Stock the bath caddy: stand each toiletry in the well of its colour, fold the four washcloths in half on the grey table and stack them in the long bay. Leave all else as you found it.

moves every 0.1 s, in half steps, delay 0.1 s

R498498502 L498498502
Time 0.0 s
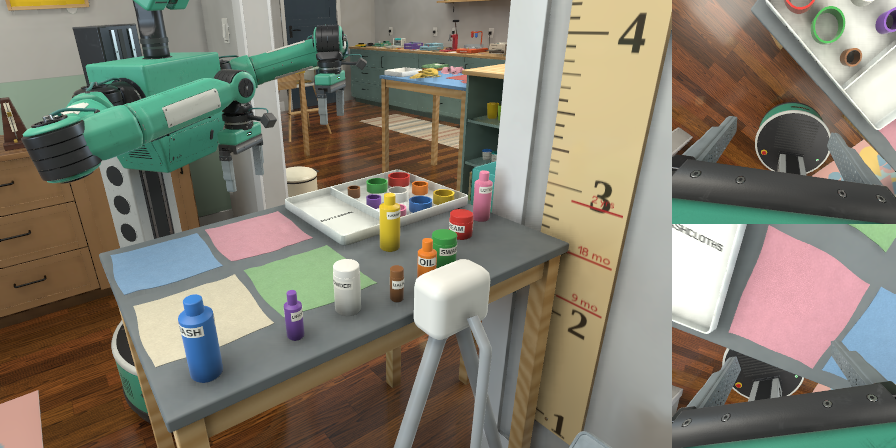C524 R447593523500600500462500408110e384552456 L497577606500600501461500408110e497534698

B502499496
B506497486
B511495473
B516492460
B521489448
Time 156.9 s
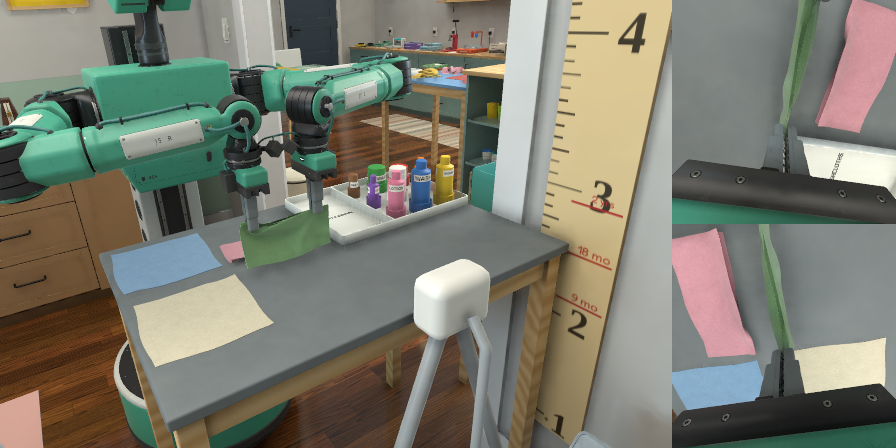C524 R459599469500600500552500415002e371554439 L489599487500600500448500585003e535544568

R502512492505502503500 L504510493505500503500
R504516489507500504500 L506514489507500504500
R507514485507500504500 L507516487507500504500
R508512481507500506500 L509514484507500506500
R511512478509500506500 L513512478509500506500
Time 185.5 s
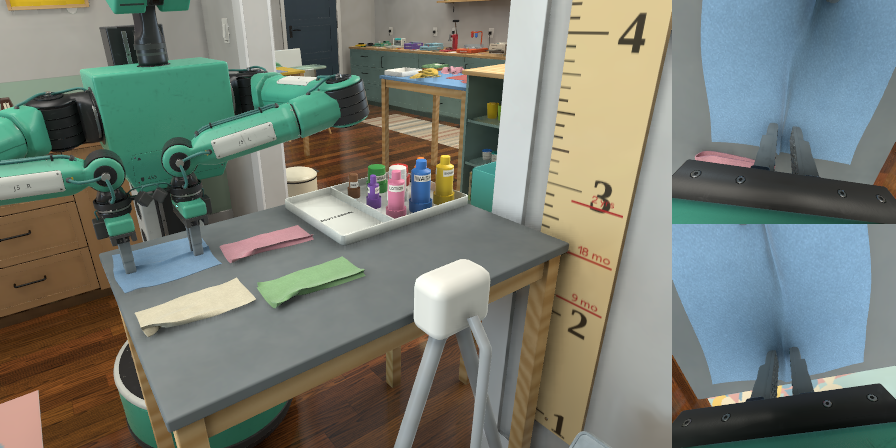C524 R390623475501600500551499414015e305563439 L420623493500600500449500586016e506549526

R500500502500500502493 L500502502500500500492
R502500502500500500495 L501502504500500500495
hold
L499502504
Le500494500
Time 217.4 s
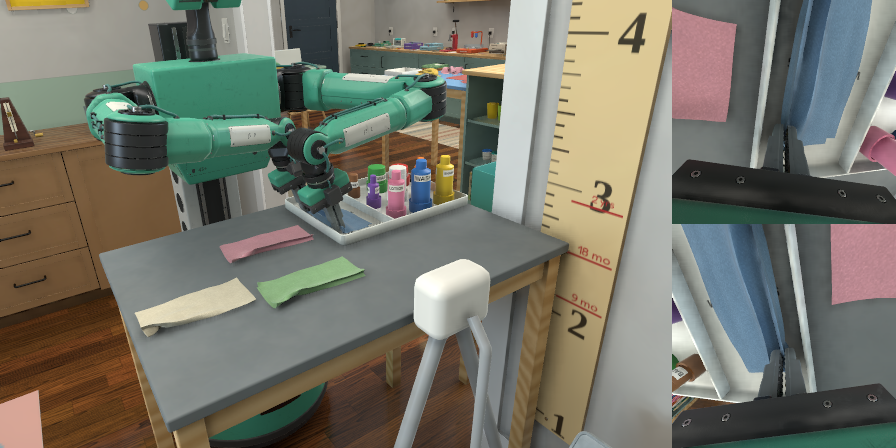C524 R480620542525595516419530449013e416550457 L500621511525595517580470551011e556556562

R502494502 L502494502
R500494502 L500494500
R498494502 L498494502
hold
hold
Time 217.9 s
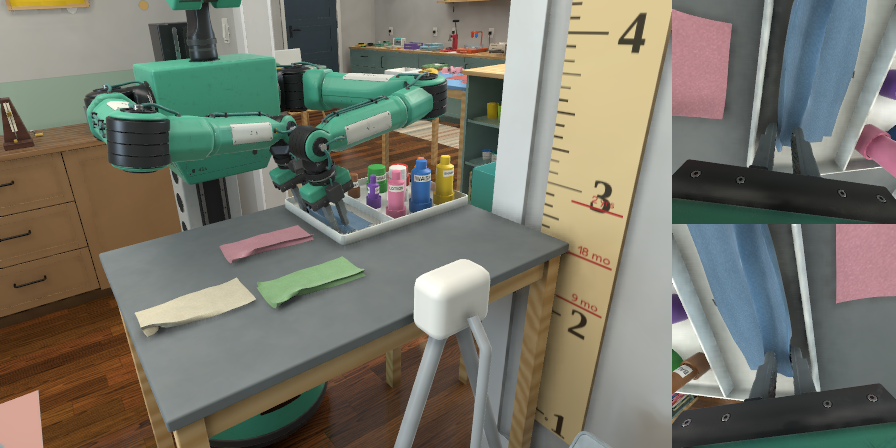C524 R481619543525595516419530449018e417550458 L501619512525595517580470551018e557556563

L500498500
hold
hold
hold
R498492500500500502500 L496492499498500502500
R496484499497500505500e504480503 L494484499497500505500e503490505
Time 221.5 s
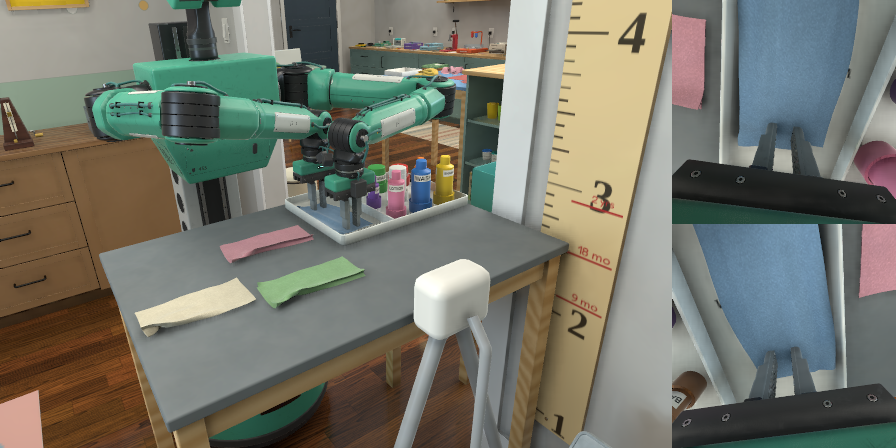C524 R487621546500600499415499447017e436543473 L507622515499600500584500554018e567561586

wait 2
R499498504500498500500 L501498504
R501498506500496500500 L503498507500498500500
R501498506 L504500509500496500500
R501498506500498500500 L504500509
R501500506500496500500 L504498509500496498500
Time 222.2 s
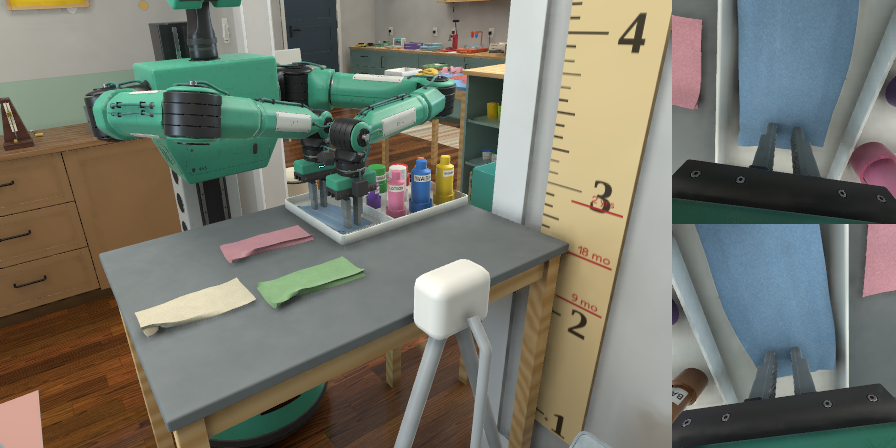C524 R488621547500600499416499445018e437543474 L508622517499600500583501555018e567561588

R501500506 L504498509
R499498506500496500500 L504500509500496500500
R499498506 L502500509
L501498506
R500498502
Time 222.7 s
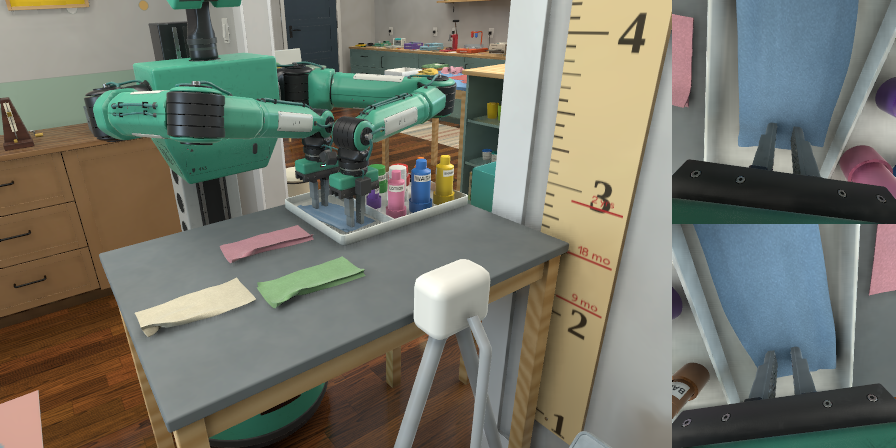C524 R488621549499600499418499442017e438544475 L510622519500600500582500558018e568561591

hold
hold
R498488502 L498488502
R498476502 L498476502
R496466499 L498464500
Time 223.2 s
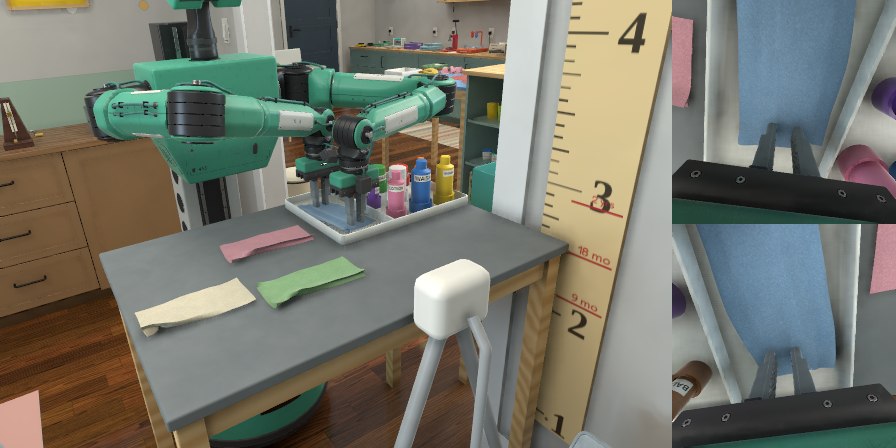C524 R489619549499600499418499442018e438542475 L510620519500600500582500558018e568560591

R496460499 L496458499
R496456497500498498500 L496456497500498500500
R492456490500496500500 L495456493500496500500
R476462469500488500500 L488462477500488500500
R462472445502480500500e442484454 L479472461502480498500
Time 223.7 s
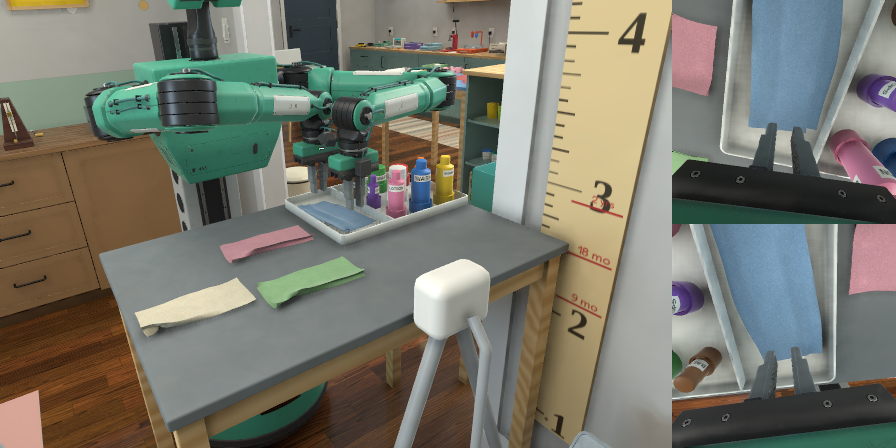C524 R487609547500600499420499440018e436538474 L510610518499600500580501560018e568556591

R450484427502474500500 L474486448502474498500e481486441
R445494417502472500500 L473494443502472500500
R444498415502470500500 L473498443500470500500
R446500414502470500503 L470500445500470498500
R446498414500470500500 L470498445500470498500
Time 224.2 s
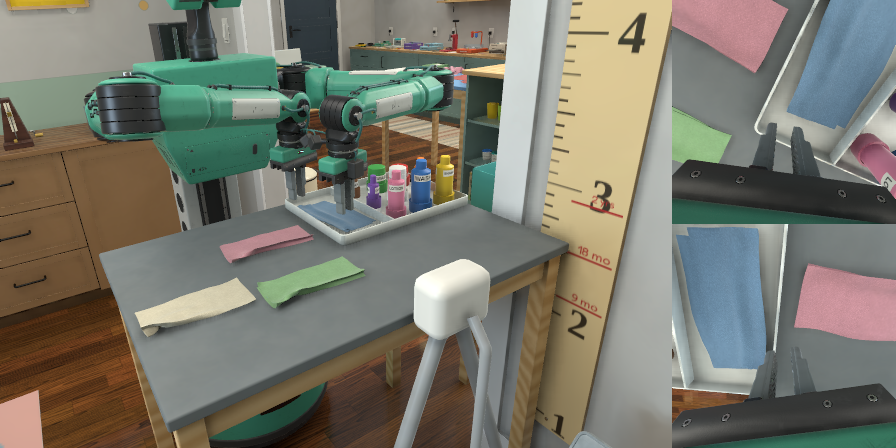C524 R473606524500600502439501420019e411537456 L502607502500600502561499580018e562553573

R447498412500470500500 L468498445502470500500
R447498412502470500500 L468498445500468500500
R448500412502470500500 L466500446500468500503
R450500412500468500500e402506478 L466500448500470500500
R453498411500468500500 L466498448500470500500
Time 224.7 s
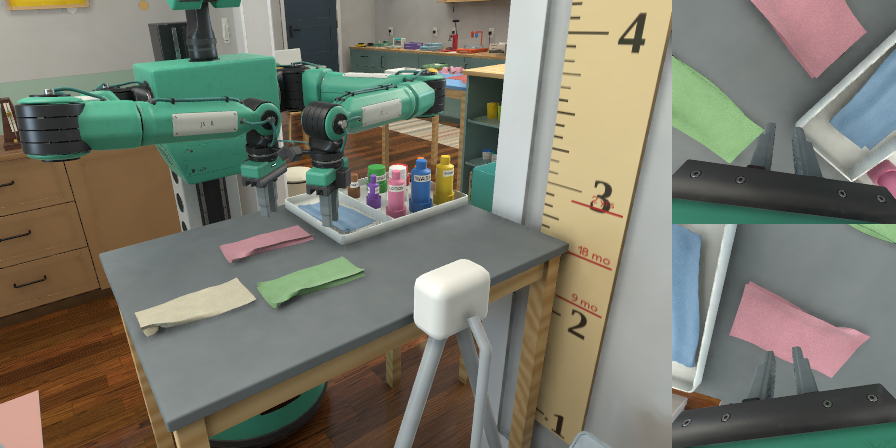C524 R461606502500600503462503408021e389540448 L495608489499600503538498593021e555554560

R453498411500470500500 L466496448500470500500e460494447
R455498409502470500500 L464498448502470498500e457492448
R457498410502470500500 L463498450502470498500e457498450
R457498410500470500500 L463498450500470500500e457504452
R459498410500470500500 L461496449500470500500
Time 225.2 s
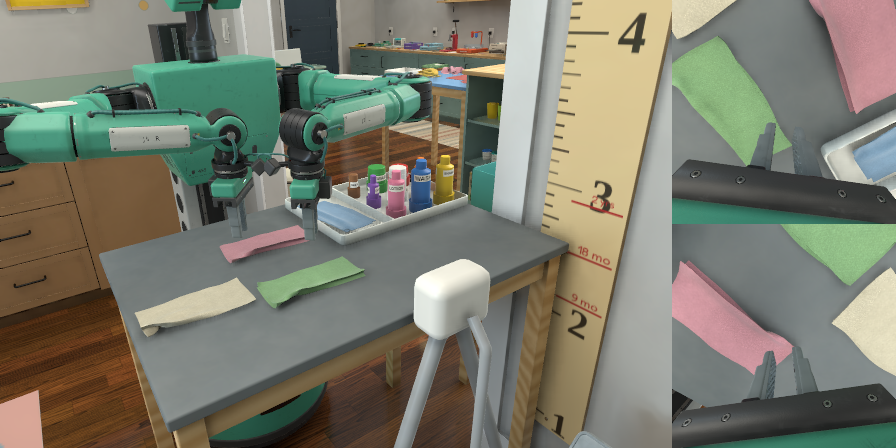C524 R449606477499600504489504401021e364543445 L486607474499600505510495599021e545553546

R459502412500468500500 L459500449500470500500
R461500410500468500500 L459500449500470500500
R463498411500470500500 L459498449500470500500
R465498411500470500500 L457498450500468500500
R465498411500470500503 L457496450500470500503
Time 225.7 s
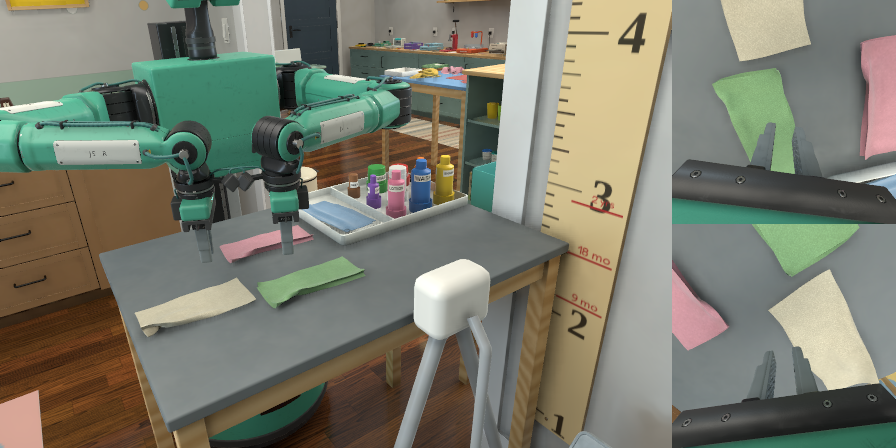C524 R438606453498600505518505402021e347545447 L474608460498600505482494598021e531554534

R465498411500470500500e489506504 L455496450500470500500e435494460
R467498412500468500500e483504505 L455498448500470500500e429492459
R469498412500468498500e491506502 L453498448500470498500
R470498416500470498500e496502501 L455498450500470500500
R474508429500474500500e502510498 L460508457500474500500
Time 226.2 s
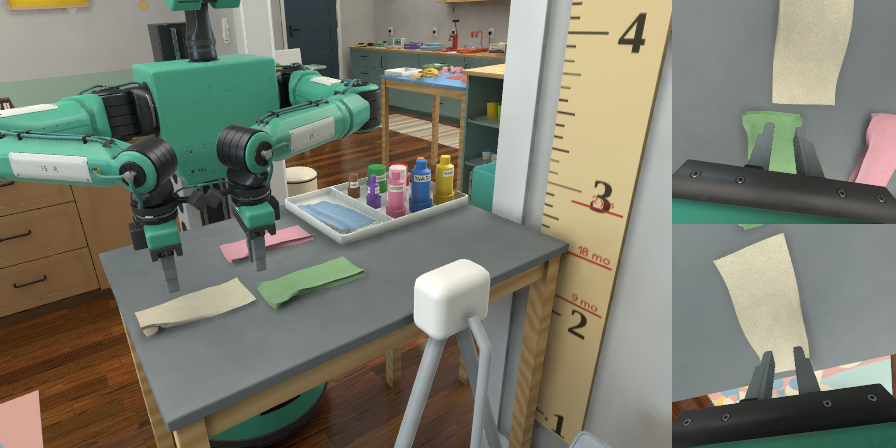C524 R429607428497600506545506411024e341547448 L462607445497600506455493589024e513553523

R481518445500480500500e507510497 L470518467498480500500
R490530469500488500500e507514497 L481528482498488500500
R498532489 L495534495
R502528500 L500528502
R502522502 L501520504
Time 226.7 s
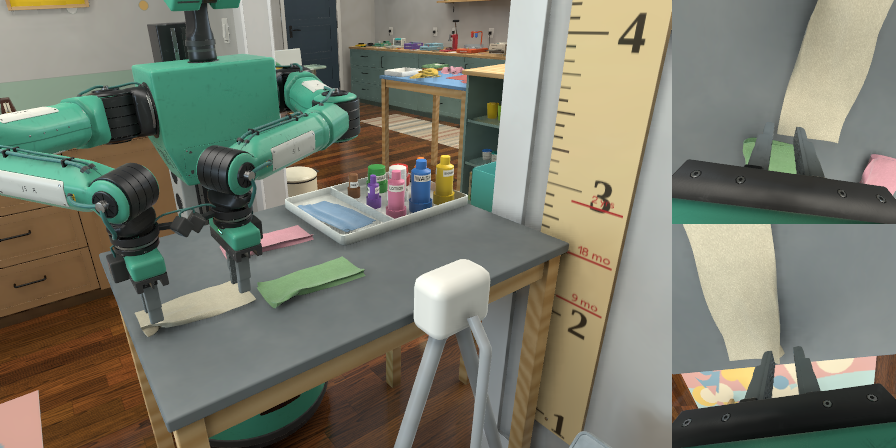C524 R426613418497600506556507417024e341550448 L456614439496600506444493583024e502556519

R499512504 L499510504
hold
hold
L501498504
hold
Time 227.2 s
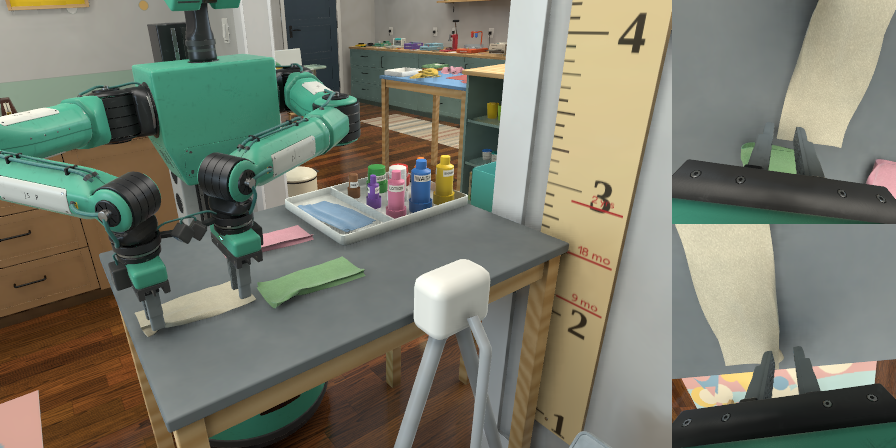C524 R425616418497600506556507417024e341551448 L456616439496600506444493583024e502558519

hold
R504496503 L502498502
R505496505 L503498505
hold
L503498505
hold
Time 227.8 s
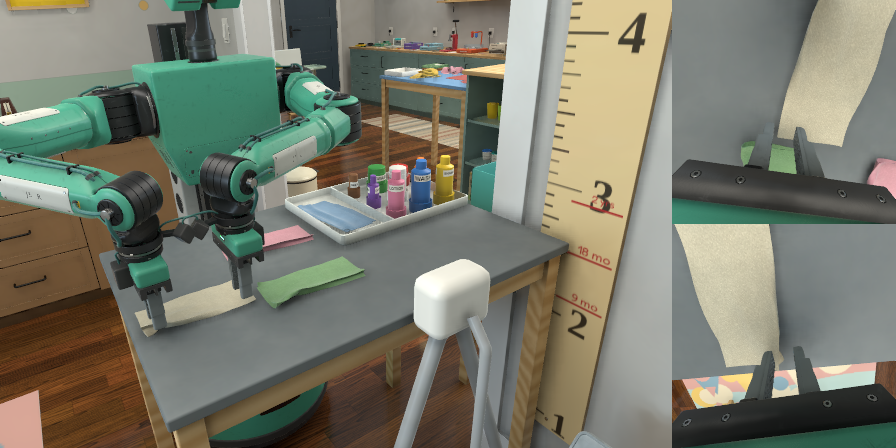C524 R426616418497600506556507417024e341551448 L457617439496600506444493583024e502558519

hold
R499504506500504500500 L500504502500502500500
R496512507500506500503 L500512502500506500500
R496514507498506502500 L500516502500506500500
R496514507498504502500 L502514502500506500500
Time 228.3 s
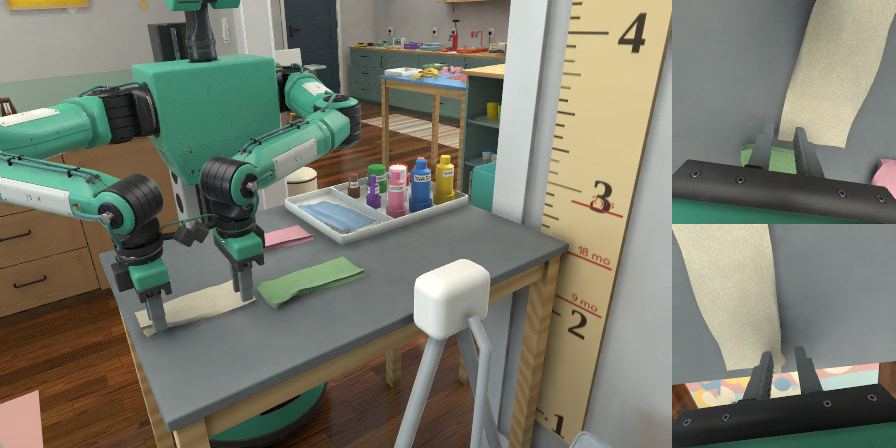C524 R426618419497600506553507416027e341552448 L457619439496600506446493584024e502559519

R499512506500502500500 L501512504
R499510504 L501510504
R502508502 L502508502
R502508502 L502508502
R502508502 L499508504
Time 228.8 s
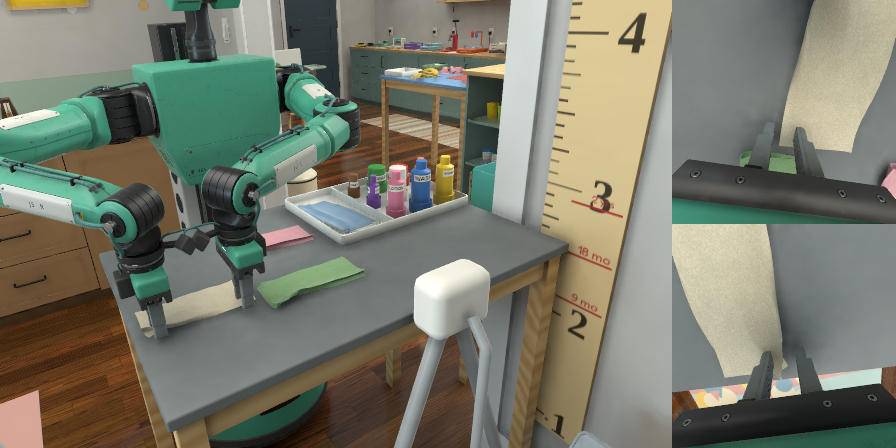C524 R425621419497600506552507415027e340553448 L457622439496600506448493585024e502561519

R499508504 L499508504
L502504502
hold
hold
hold
R499500504500500500496 L499500504500500500497
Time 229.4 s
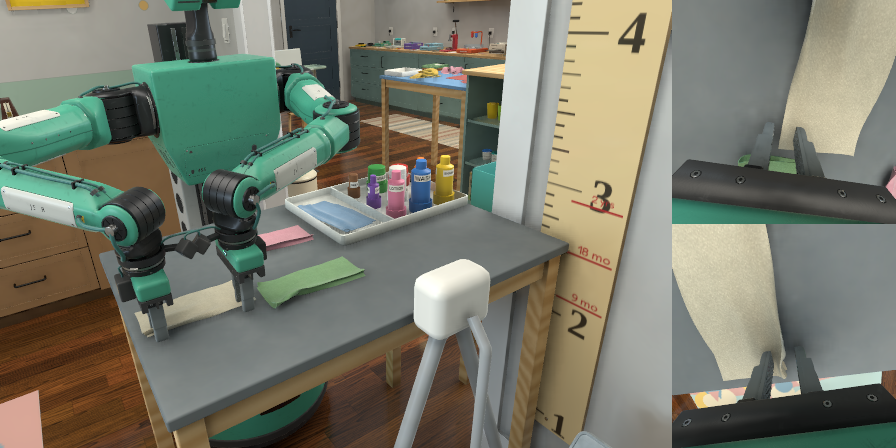C524 R425622419497600506552507415026e340554448 L457623439496600506448493585024e501562519

R499500506500500500492 L499500506
R497500505 L498500508500500500496
R499500506500500500496 L499500506500500500493
R497500505 L499498506
R497500505500500500486 L497500505498500500493
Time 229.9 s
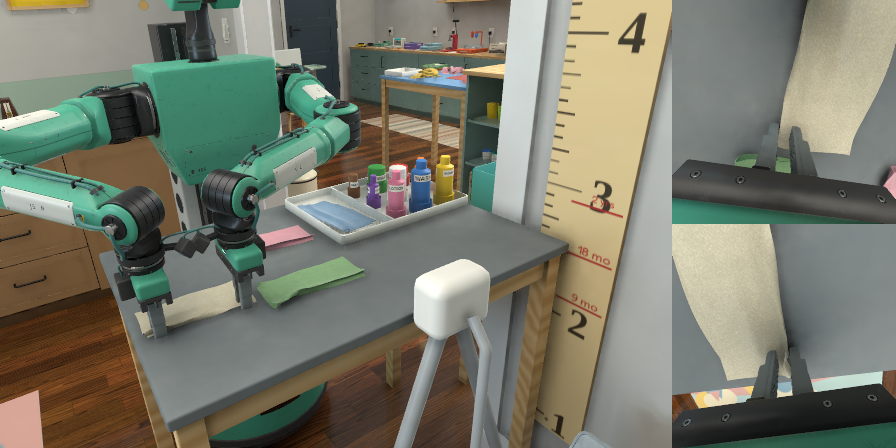C524 R425622420497600506552507415014e340554448 L456623440496600506448493585014e502562519

R496500509 L496498509498500500493
R496504509 L496500511500500500495
R496504507
hold
R497506505
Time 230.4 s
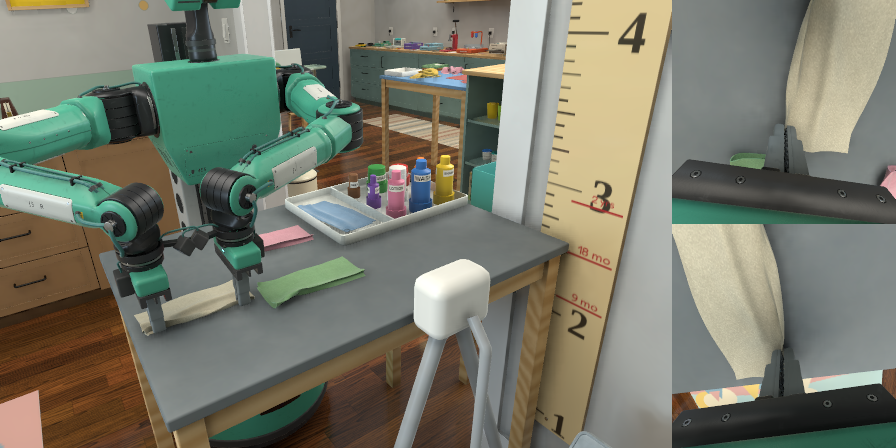C524 R424622421497600506552506415002e339554448 L456623441497600506448493585002e503562519

L499500504
hold
hold
R498500502 L499492504
R498494502 L499486504
R498488502 L500482502
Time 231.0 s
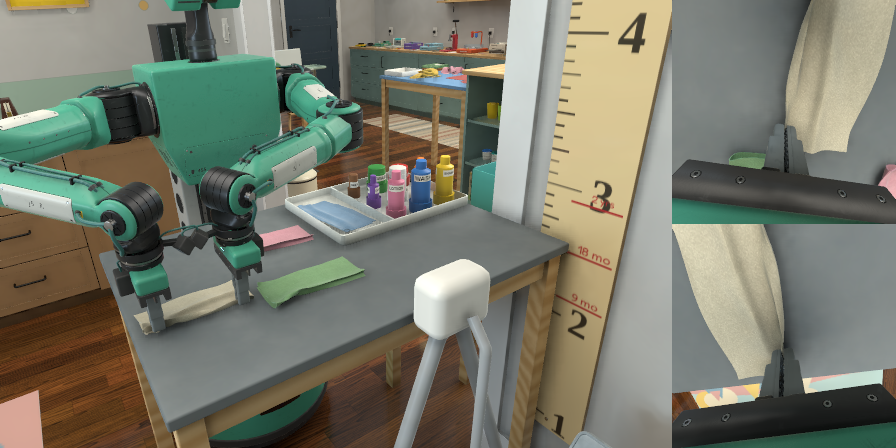C524 R424621422497600506552507415002e338553449 L455622441496600506448493585002e503562520

R499482504 L500480502e496482499
R499472504498502500500e500482500 L499472504e498478500
R499464506e498480502 L498464508498500500500e502482500
R498456508498500500500 L498456510
R496454509498498500500 L498454510498500498500
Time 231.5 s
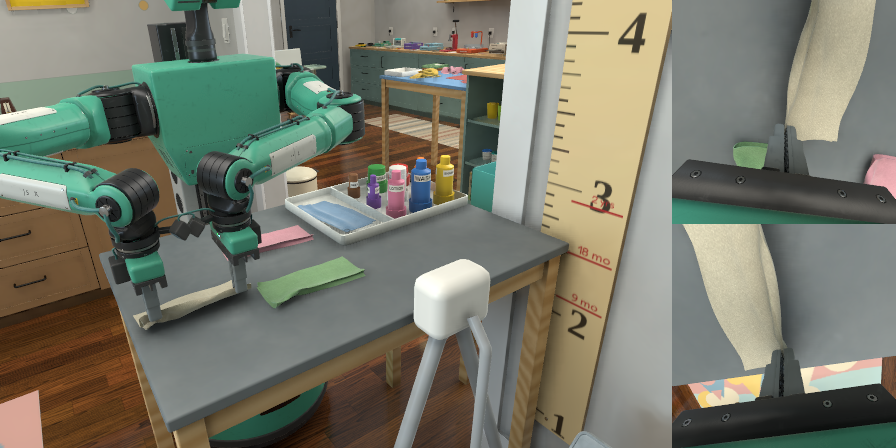C524 R423614422497600505552506415002e337550449 L455615442497600505448494585002e505556520

R496452507496500497500 L496454507496500497500
R496452507 L494452507
R496450509498500500500 L496452509498500500500
R496452509498500500500 L496452511496500499500
R496452509496500499500 L496452511
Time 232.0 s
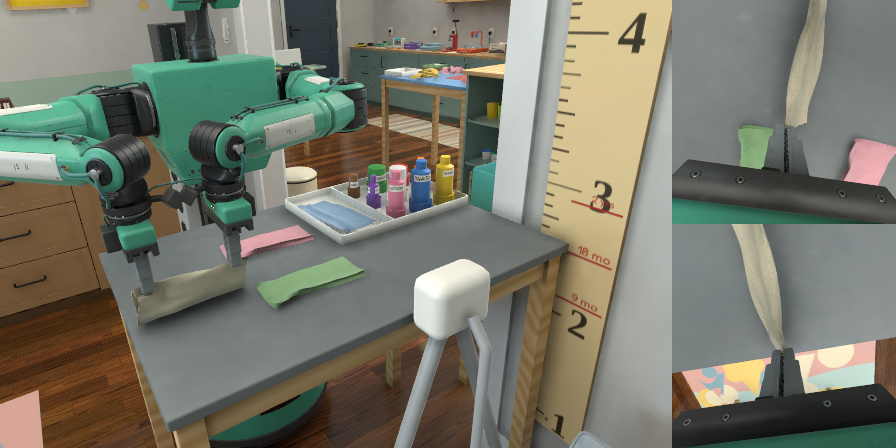C524 R422603424499600503552503415002e335547450 L454603443498600503448497585002e506551520

R498452512496500499500 L498452512498500498500
R502450523496504499500e497480504 L505452517498504498500e505470503
R507452534498510498500e500478502 L513454525496510499500e524470513
R519464557498516500500 L529464537498516500500
R530478573500522500500 L543478548500522500500
